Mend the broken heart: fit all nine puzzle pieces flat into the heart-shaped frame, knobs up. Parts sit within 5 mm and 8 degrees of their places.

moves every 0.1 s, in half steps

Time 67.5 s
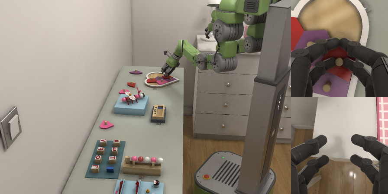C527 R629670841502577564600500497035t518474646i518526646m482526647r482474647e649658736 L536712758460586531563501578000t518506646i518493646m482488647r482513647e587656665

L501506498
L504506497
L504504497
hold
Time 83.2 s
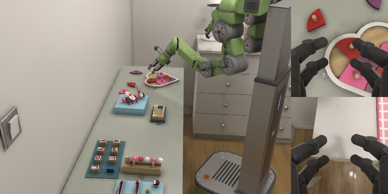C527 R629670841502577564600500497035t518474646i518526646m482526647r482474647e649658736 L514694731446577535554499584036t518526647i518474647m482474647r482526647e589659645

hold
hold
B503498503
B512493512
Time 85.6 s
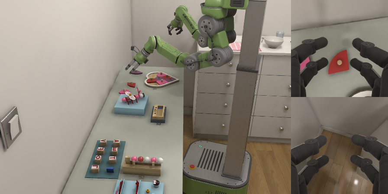C527 R558670868485577563597500523035t518474646i518526646m482526647r482474647e605658772 L476694732438576519530500595036t518526647i518474647m482474647r482526647e571659668

L496528500500490500500
L496536503500488500500
L497530501500488500500
L501518498
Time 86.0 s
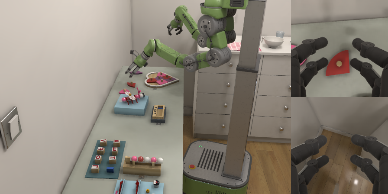C527 R558670868485577562597500523035t518474646i518526646m482526647r482474647e605658772 L475701733437577514522500598036t518526647i518474647m482474647r482526647e570660670

L501504498
hold
hold
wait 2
L501516498t500495500i500504500m500505500r500495500
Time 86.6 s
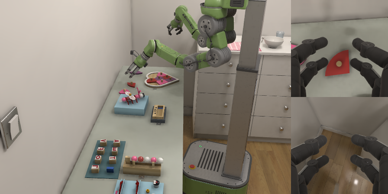C527 R558670868485577562597500523035t518474646i518526646m482526647r482474647e605658772 L475701733437576514522500598036t518526647i518474647m482474647r482526647e570660670

L501534498t500496499i500506498m500506499r500494499
L502546496t500498500i500503500m500502500r500498500
L502546496t500499499i500503499m500502499r500498499
L501542498500500500500t500495499i500507498m500506498r500493498
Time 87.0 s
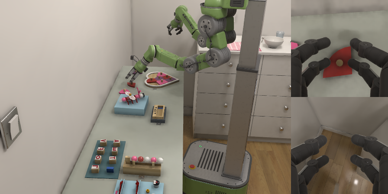C527 R558670868485577562597500523035t518474646i518526646m482526647r482474647e605658772 L475711732437577514522500598027t518522646i518479646m482478646r482522646e570662670

L501536498t500499500i500501500m500501500r500498500
L503520499t500497500i500505499m500505499r500495499
Lt500502501i500496501m500497501r500503501
Lm500498501r500503501
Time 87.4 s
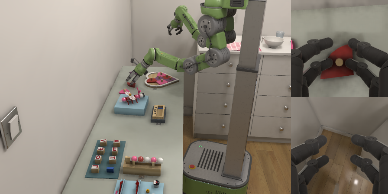C527 R558670868485577562597500523035t518474646i518526646m482526647r482474647e605658772 L475715733437577514522500598023t518520646i518481646m482481646r482519646e570664670

L501500498t500499501i500500501m500500501r500500501
Lt500496501i500503501m500503501r500496501
Lt500495500m500504500
Lt500494500i500505500m500505500r500495500
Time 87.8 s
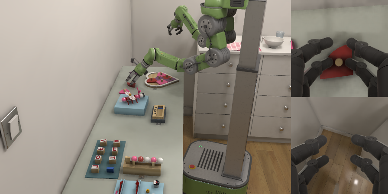C527 R558670868485577562597500523035t518474646i518526646m482526647r482474647e605658772 L475715733437577514522500598018t518517647i518483647m482483647r482517647e570664670

Lt500494500i500505500m500505500r500494500
Lt500495500i500505500m500505500r500494500
Lt500494500i500505500m500505500r500494500
Lt500494500i500505500m500501500r500494500
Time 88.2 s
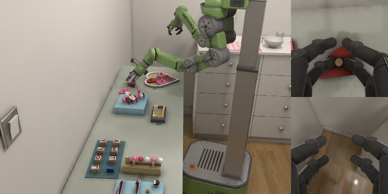C527 R558670868485577562597500523035t518474646i518526646m482526647r482474647e605658772 L475715733437577514522500598005t518510647i518489647m482486647r482513647e570664670

Lt500494500i500505500r500498500
Lt500496500i500505500m500500499r500499499
Lt500499500i500503500m500503499r500497499
Lt500496498i500505497m500508497r500491497
L502500496t500493496i500510495m500513496r500486495
Lt500495497i500507496m500510497r500490496
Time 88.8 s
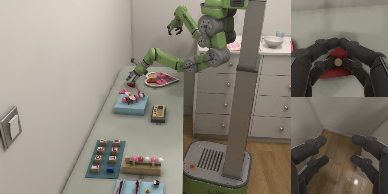C527 R558670868485577562597500523035t518474646i518526646m482526647r482474647e605658772 L475715733437577514522500598000t518505646i518493646m482486647r482511647e570664670

Lt500497499i500504499m500507498r500493498
Li500504499
L501496498t500497499
L501478498i500504498
L502456501
L514440513500504500500t500498498
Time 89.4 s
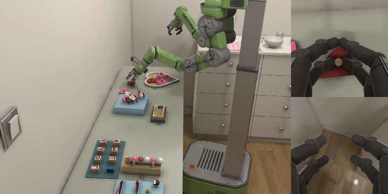C527 R558670868485577562597500523035t518474646i518526646m482526647r482474647e605658772 L475711733437577514522500598000t518505647i518492647m482486647r482511648e570663670

L527440523500510500500
L528454526500522500500
L525478523500534500500i500503498
L523490522500540500500
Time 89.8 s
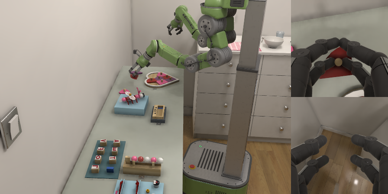C527 R558670868485577562597500523035t518474646i518526646m482526647r482474647e605658772 L481702738440577523536500593000t518506646i518493646m482486647r482511648e572661669

L524494520500540500500
L525494523502540501500i500503499
L528496526503540499500
L531498528501540498500
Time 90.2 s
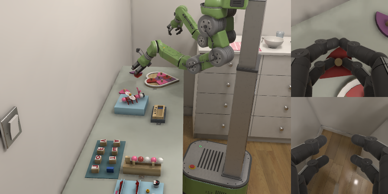C527 R558670868485577562597500523035t518474646i518526646m482526647r482474647e605658772 L486701744449577539561500579000t518505646i518492646m482486647r482511648e573661666

L532498530500540500500
L534498531500542500500
L534498531500542500500
L533498529500540500500
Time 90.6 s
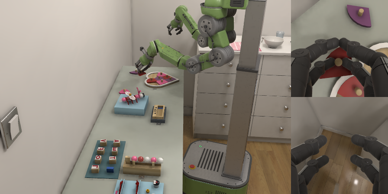C527 R558670868485577562597500523035t518474646i518526646m482526647r482474647e605658772 L493701751463577552582501557000t518505646i518492646m482486647r482511648e573661666

L533500529501540498500
L535500530501540498500
L534498531502540501500
L535498530500540500500
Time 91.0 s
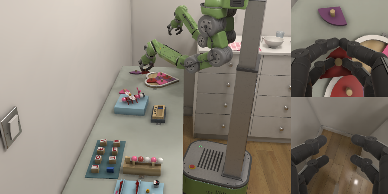C527 R558670868485577562597500523035t518474646i518526646m482526647r482474647e605658772 L501701758479577561595501532000t518505646i518492646m482486647r482511648e571661668

L532498530501540498500t500497500i500504499
L533498529501540498500
L531500528500540500500t500497499
L530500525500540500500
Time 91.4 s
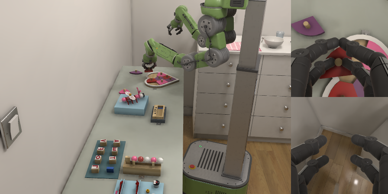C527 R558670868485577562597500523035t518474646i518526646m482526647r482474647e605658772 L508701765497577564600501503000t518505647i518492646m482486647r482511648e566659672

L527502522501540498500
L524502520501540498500
L523506517500538500500
L524512520500528500500
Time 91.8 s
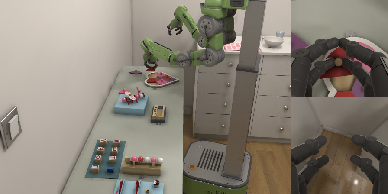C527 R558670868485577562597500523035t518474646i518526646m482526647r482474647e605658772 L514702770516577562597500475000t518505646i518492646m482486647r482511648e560657678

L524522520500516500500t500498499
L518532513
L511536505500502500500
L504524500
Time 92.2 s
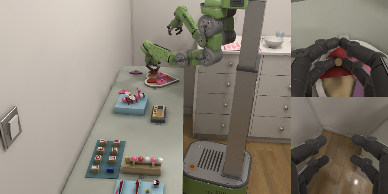C527 R558670868485577562597500523035t518474646i518526646m482526647r482474647e605658772 L518708773521577560595500468000t518505646i518492646m482486647r482511648e559658680

hold
L499500497
hold
hold
L501500498
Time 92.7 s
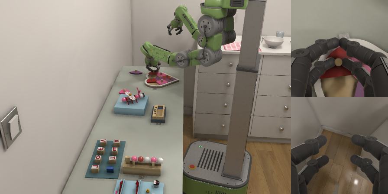C527 R558670868485577562597500523035t518474646i518526646m482526647r482474647e605658772 L518710773521577561595500468000t518505646i518492646m482486647r482511648e559658681

L502504496
L502506496
L499506497
L499506497
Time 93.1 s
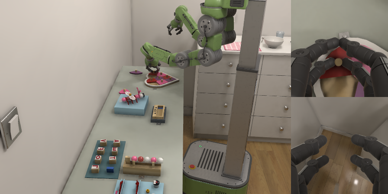C527 R558670868485577562597500523035t518474646i518526646m482526647r482474647e605658772 L517711773521577560595500468000t518505646i518492646m482486647r482511648e559659681

L501506498
L502506501
L502506501
L502504501
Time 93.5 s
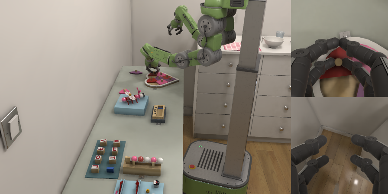C527 R558670868485577562597500523035t518474646i518526646m482526647r482474647e605658772 L517713773521577561595500468000t518505646i518492646m482486647r482511648e559659681

Li500503498
hold
Lr500493497
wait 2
Lt500502499i500500499m500504498r500497498
Lt500509500i500493500m500498499r500503499
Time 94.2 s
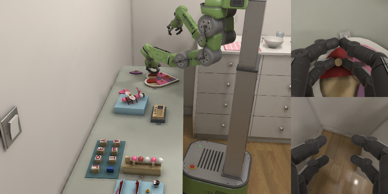C527 R558670868485577562597500523035t518474646i518526646m482526647r482474647e605658772 L517713774521577561595500468000t518507646i518492645m482486647r482511647e559659681

Lt500514500i500489501m500495499r500508499
Lt500511501m500494500r500508500
Lr500508501
Lm500495501r500506501
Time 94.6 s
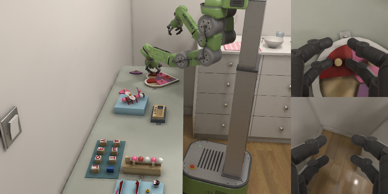C527 R558670868485577562597500523035t518474646i518526646m482526647r482474647e605658772 L518713774521577560595500468021t518519647i518482647m482481646r482518646e559659681

Lr500505501
L501496498i500499500
L501478498
L498456499t500503500i500497500m500497500r500503500
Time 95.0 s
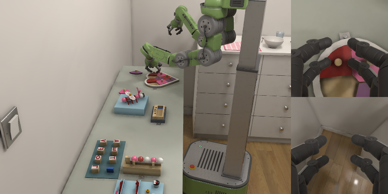C527 R558670868485577562597500523035t518474646i518526646m482526647r482474647e605658772 L517710774521577560595500468022t518519647i518481647m482479647r482522647e559659681

L484438506502494501500t500507500i500493500m500495500r500505500
L469436510502488501500r500504500
L463452514500476500500r500502500
L463474514500466500500
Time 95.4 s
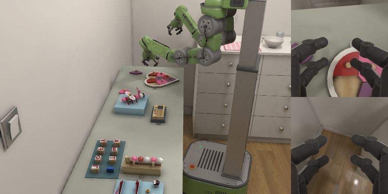C527 R558670868485577562597500523035t518474646i518526646m482526647r482474647e605658772 L511699776513577563598500480035t518526647i518474647m482474647r482526647e557655682

L463488514500462500500
L461492513502460501500
L456494515502460501500
L455498516502460501500
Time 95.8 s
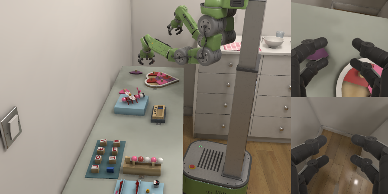C527 R558670868485577562597500523035t518474646i518526646m482526647r482474647e605658772 L501698780495576564600500508036t518526647i518474647m482474647r482526647e558655683

L455500516502458501500
L457500517501460503500
L455504516499466502500
L452506517499472502500
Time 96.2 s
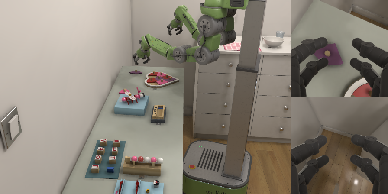C527 R558670868485577562597500523035t518474646i518526646m482526647r482474647e605658772 L491699784478576561594500534036t518526647i518474647m482474647r482526647e557653687

L452510517500482500500
L456514515
L472510507
L491504500501500503500
